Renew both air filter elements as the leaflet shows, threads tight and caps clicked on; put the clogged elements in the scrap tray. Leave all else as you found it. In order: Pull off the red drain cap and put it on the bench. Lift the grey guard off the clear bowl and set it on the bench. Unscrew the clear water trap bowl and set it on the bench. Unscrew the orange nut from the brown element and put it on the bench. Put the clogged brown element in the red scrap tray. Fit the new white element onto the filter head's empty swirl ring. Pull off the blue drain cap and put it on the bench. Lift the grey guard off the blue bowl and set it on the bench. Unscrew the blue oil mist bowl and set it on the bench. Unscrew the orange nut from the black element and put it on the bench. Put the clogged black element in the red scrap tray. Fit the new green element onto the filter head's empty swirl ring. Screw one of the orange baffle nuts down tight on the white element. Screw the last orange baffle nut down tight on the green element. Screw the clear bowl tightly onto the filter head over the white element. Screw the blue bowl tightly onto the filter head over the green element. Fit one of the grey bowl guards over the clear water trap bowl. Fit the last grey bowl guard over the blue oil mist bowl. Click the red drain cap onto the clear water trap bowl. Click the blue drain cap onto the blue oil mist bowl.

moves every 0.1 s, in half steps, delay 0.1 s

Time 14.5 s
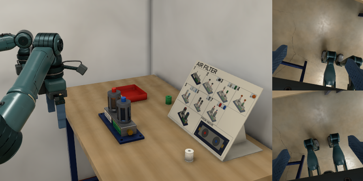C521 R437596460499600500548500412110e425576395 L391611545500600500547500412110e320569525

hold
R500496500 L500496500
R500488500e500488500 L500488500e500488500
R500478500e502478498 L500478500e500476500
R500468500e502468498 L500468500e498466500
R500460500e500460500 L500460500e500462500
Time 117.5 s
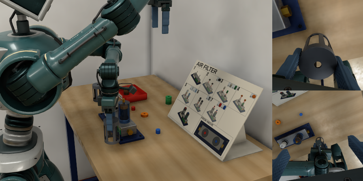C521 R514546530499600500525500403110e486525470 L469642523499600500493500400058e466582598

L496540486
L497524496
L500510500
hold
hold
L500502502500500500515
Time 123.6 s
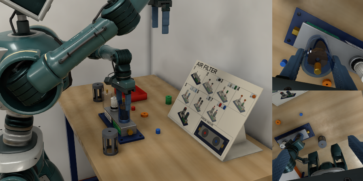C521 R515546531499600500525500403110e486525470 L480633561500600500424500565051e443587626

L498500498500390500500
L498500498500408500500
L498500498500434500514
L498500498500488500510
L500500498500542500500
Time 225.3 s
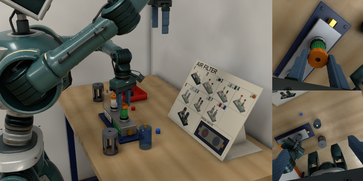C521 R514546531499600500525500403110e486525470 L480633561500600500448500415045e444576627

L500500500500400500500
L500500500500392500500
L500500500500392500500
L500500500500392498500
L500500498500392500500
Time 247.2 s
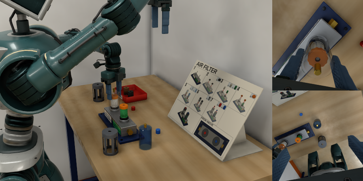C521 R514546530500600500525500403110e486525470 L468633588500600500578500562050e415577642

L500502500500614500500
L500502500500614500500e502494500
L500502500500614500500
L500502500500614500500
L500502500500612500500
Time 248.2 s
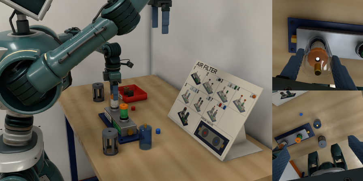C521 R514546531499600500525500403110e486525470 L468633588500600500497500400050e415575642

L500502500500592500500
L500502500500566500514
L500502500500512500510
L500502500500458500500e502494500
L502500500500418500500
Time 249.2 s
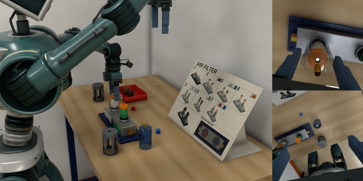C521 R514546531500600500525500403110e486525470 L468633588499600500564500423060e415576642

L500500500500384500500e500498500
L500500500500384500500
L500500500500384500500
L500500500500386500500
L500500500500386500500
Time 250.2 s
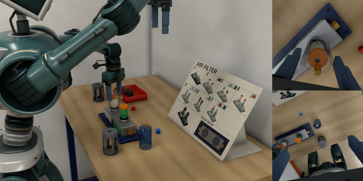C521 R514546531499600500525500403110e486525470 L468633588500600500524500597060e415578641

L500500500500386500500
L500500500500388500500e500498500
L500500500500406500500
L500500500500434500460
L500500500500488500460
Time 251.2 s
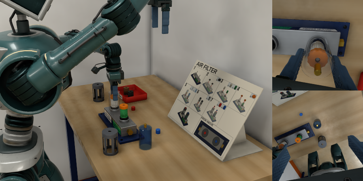C521 R514546531499600500525500403110e486525470 L468633588499600500497500600050e415578641

L500500500500616500500
L500500500500616500500
L500500500500616500500
L500500500500616500500
L500500500500616500500
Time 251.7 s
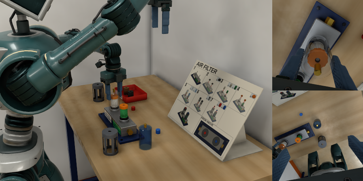C521 R514546531499600500525500403110e486525470 L468633588500600500588500547050e415577641

L500500500500616500500
L500500500500616500500e502490500
L500500500500614500500
L500500500500616500500
L500500500500616502500
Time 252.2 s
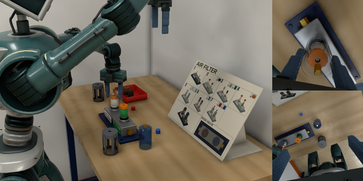C521 R514546531499600500525500403110e486525470 L468633588500600500582500443050e415576642

L500500500500616502500
L500500500500616500500
L500500500500616502500
L500500500500612502500e504494499
L500500500500594500500
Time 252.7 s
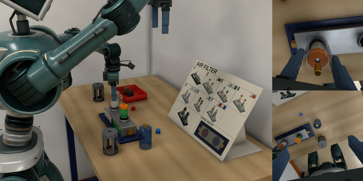C521 R514546531500600500525500403110e486525470 L468633588500600500487500401050e415575642

L500500500500570500500
L500500500500538500500
L500500500500512500500
hold
hold
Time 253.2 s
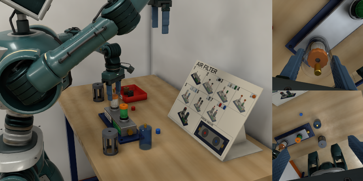C521 R514546531499600500525500403110e486525470 L468633588500600500446500416050e415575642

L500500500500476500514
L500500500500448500510
L500500500500422500500
L500500500500402500500e502496500
L500500500500394500500
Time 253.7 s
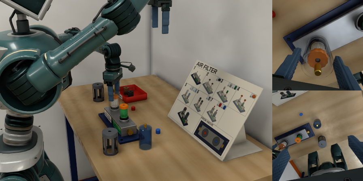C521 R514546531499600500525500403110e486525470 L468633588500600500489500401060e415575642

L500500500500394500500
L500500500500394500500
L500500500500394500500
L500500500500394500500
L500500500500392500500
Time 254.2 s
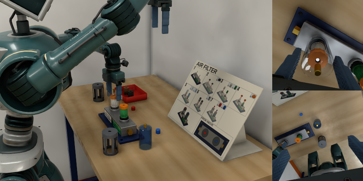C521 R514546531500600500525500403110e486525470 L468634588500600500579500438060e415576642

L500500500500392500500e500498500
L500500500500394500500
L502500500500394500500
L500500500500394500500
L500500500500394500500
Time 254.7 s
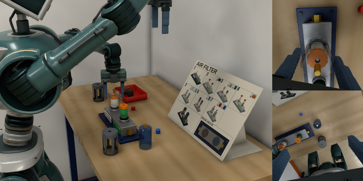C521 R514546531499600500525500403110e486525470 L468633588500600500590500544060e415577641

L500500500500394500500
L500500500502394500500e504496499
L500500500502392500500
L500500500500392500500
L500500500500394500500
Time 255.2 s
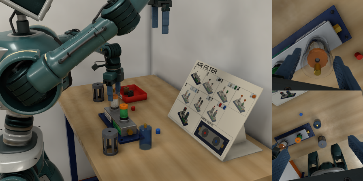C521 R514546530499600500525500403110e486525470 L468633588500600500520500598060e415578641

L500500500500394500500
L500500500500394498500
L500500500500392500500
L500500498500396500500e502498500
L500500498500414500500
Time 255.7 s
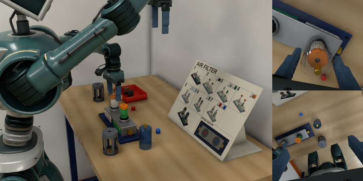C521 R514546531500600500525500403110e486525470 L468633588500600500427500568060e415579641

L500500500500440500460
L498502500500490500460
L500500500500540500460
L500500500500576500460
L500500500500598500490
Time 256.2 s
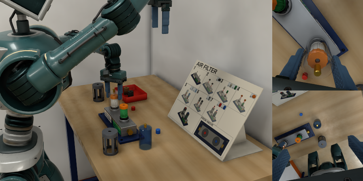C521 R514546531499600500525500403110e486525470 L468634588500600500424500566051e415579641

L500500500500606500490
L500500500500606500490
L500500500500608500500e504488499
L500500500500608500500
L502500500500606500500
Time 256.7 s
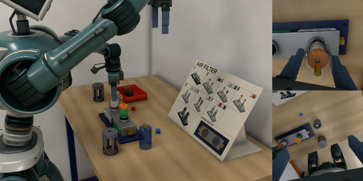C521 R514546531499600500525500403110e486525470 L468634588500600500506500600050e415577642

L502500500500606500500
L500500500500608500500
L500500500500608500500
L500500500500608500500
L500500500500606500500
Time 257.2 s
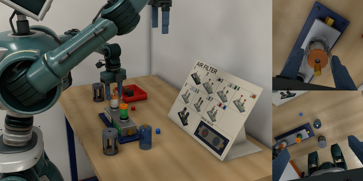C521 R514546531499600500525500403110e486525470 L468634588500600500593500538050e415577642

L500500500500606500500e502492500
L500500500500608500500
L500500500500608500500
L500500500500606500500
L500498500500606500500
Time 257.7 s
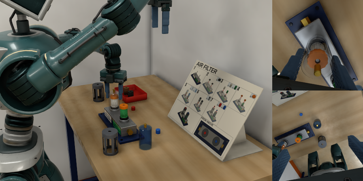C521 R514546531499600500525500403110e486525470 L468634588500600500581500441050e415576642

L500498500500606500500
L500498500500608500500e502494500
L500498500500608500500
L500498500500608500500
L500498500500602500500
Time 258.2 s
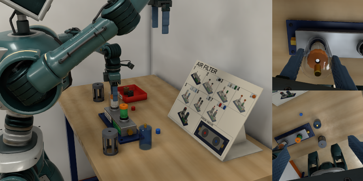C521 R514546531499600500525500403110e486525470 L468634588500600500492500400050e415576642

L500498500500586500500
L500498500500564500500
L500498500500536500500
hold
hold
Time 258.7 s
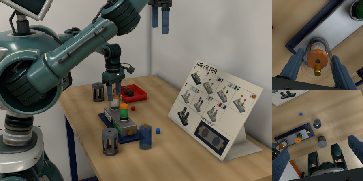C521 R514546531499600500525500403110e486525470 L468634588500600500445500416050e415576642

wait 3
L500496500
hold
hold
L500496500500474500515e502492500
L500496500500444500510
L500496500500416500500
L498502500500398500500
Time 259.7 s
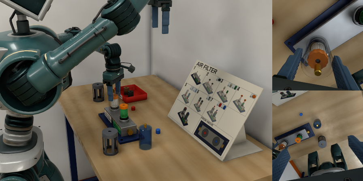C521 R514546530499600500525500403110e486525470 L468633588500600500472500404060e415575642

L500502500500390500500
L500500500500388500500
L500500500500386500500e500500500
L500500500500386500500
L500500500500388500500
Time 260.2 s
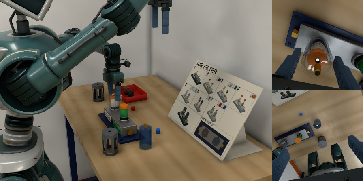C521 R514546531500600500525500403110e486525470 L468633588500600500570500428060e415576642

L500500500500388500500
L500500500500388500500e502496500
L500500500500386500500
L500500500500386498500
L500500500500388498500
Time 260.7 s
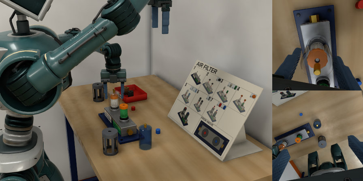C521 R514546530499600500525500403110e486525470 L468633588499600500596501527060e415577642

L500500500500388500500
L500500500500388500500
L500500500500388500500
L498500500500386500500e500496500
L500500500500386500500
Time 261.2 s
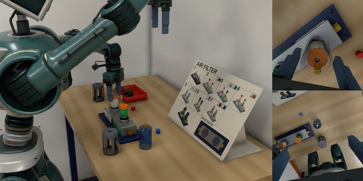C521 R514546531499600500525500403110e486525470 L468634588500600500522500597060e415577641

L500500500500388500500
L500500500500388500500
L500500500500386500500
L500500498500386500500
L500500498500392500500
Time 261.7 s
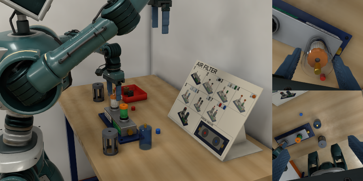C521 R514546531499600500525500403110e486525470 L468633588500600500425500566060e415579641

L500500500500410500500
L500500500500436500460e502494500
L500500500500488500460
L500500500500542500460
L500502500500582500460
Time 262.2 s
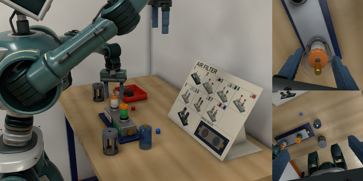C521 R514546531499600500525500403110e486525470 L468633588500600500403500522050e415578641

L500502500500604500490
L500502500500614500490
L500502500500616500490
L500502500500614500500
L500502500500614500500e502492500
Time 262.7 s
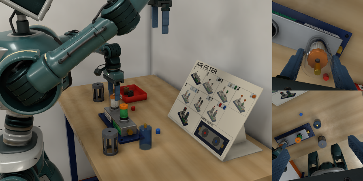C521 R514546531500600500525500403110e486525470 L468633588500600500477500597050e415578641

L500502500500616500500
L502502500500616500500
L500500500500616500500
L500500500500616500500
L500500500500614500500
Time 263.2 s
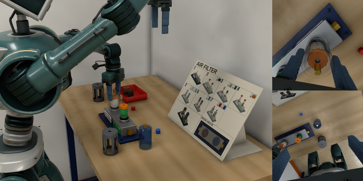C521 R514546531499600500525500403110e486525470 L468634588500600500569500573050e415577642

L500500500500614500500e506492497
L500500500500614500500
L500500500500616500500
L500500500500616500500
L500500500500614500500
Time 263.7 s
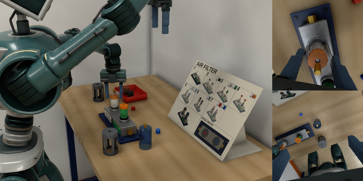C521 R514546531499600500525500403110e486525470 L468634588500600500592500462050e415576642

L500500500500614500500
L500500500500612500500e502492500
L500500500500596500500
L500500500500576500500
L500500500500560500500
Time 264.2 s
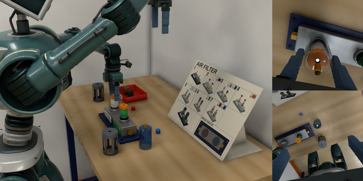C521 R514546530500600500525500403110e486525470 L468634588500600500527500404051e415575642

L500500500500552500500
L498500500500532500490
L498500500
hold
hold
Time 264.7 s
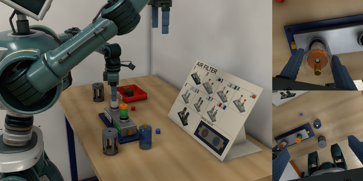C521 R514546531499600500525500403110e486525470 L468634588500600500504500400050e415576642

hold
hold
L500500500500504500514
hold
L500500500
hold
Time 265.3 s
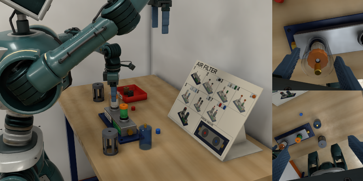C521 R514546531499600500525500403110e486525470 L468634588500600500502500400064e415576642

L500490500500490500500
L500474500500472500500
L500458500500450500500
L500442500500432500500
L505440491500422500500e518474496
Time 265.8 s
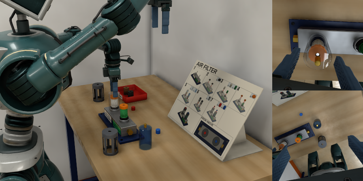C521 R514546531499600500525500403110e486525470 L468625588500600500537500407064e415573642

L517450474500420500500e537478491
L531468447500420500517
L549488419500420500500
L559504401500420500500
L564514394500418500500
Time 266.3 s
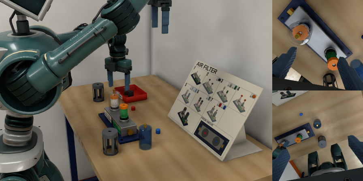C521 R514546531500600500525500403110e486525470 L478618571500600500591500459081e436571633

L564520394500418500500
L562524395500418498500
L563528397500418498500
L561530399498418498500
L555530412498420498500
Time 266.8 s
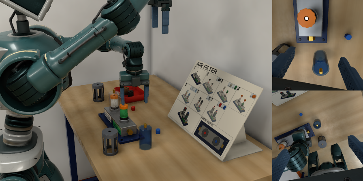C521 R514546530500600500525500403110e486525470 L496625540499600500591501542081e461575609

L541528432500420498500
L530522453500426498500
L519518473500442498500
L508512487500462498500
L503506495
